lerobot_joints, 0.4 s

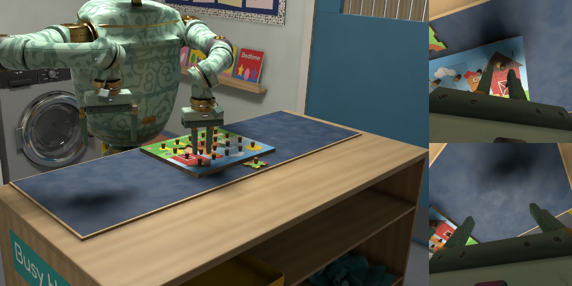R joints 105 67 -92 104 -124 112 25, 481 -367 139, 0 0 -100, -42 -91 0, 110. L joints 96 -17 -94 41 -123 102 -1, 550 -111 67, 1 0 -100, -47 -88 0, 29. Torso joints 265. Base. Camera 1514 -1016 560, -67 66 -34, 70 72 3
{"right_j1.pos": 105.3, "right_j2.pos": 67.1, "right_j3.pos": -91.7, "right_j4.pos": 104.2, "right_j5.pos": -124.2, "right_j6.pos": 112.5, "right_j7.pos": 25.1, "right_grip.pos": 100, "left_j1.pos": 96.2, "left_j2.pos": -17.4, "left_j3.pos": -93.9, "left_j4.pos": 41.4, "left_j5.pos": -122.9, "left_j6.pos": 102.1, "left_j7.pos": -0.9, "left_grip.pos": 26, "t1.pos": 265.3, "forward.pos": 0.0, "left.pos": 0.0, "turn_left.pos": 0.0}

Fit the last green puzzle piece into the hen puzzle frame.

{"right_j1.pos": 105.3, "right_j2.pos": 67.2, "right_j3.pos": -91.7, "right_j4.pos": 104.3, "right_j5.pos": -124.2, "right_j6.pos": 112.5, "right_j7.pos": 25.0, "right_grip.pos": 100, "left_j1.pos": 97.1, "left_j2.pos": -9.0, "left_j3.pos": -90.6, "left_j4.pos": 43.6, "left_j5.pos": -126.5, "left_j6.pos": 105.0, "left_j7.pos": 8.4, "left_grip.pos": 26, "t1.pos": 265.1, "forward.pos": 0.0, "left.pos": -0.1, "turn_left.pos": 0.0}
